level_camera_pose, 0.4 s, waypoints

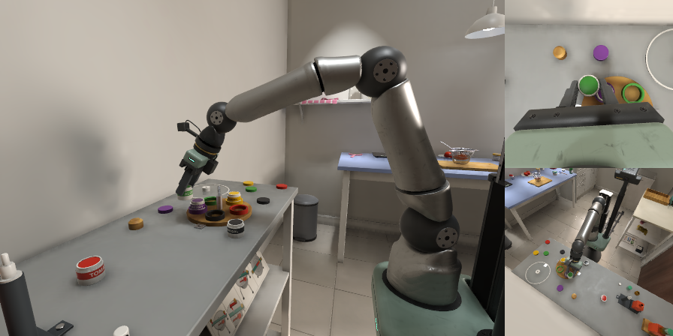R -188 195 653, -50 85 13, 25 0 97, 41. Base. Camera 288, 0 21 98, 100 1 0
R453549413450585513525500597041 B500500500

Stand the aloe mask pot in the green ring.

R463549432451585519536500593031
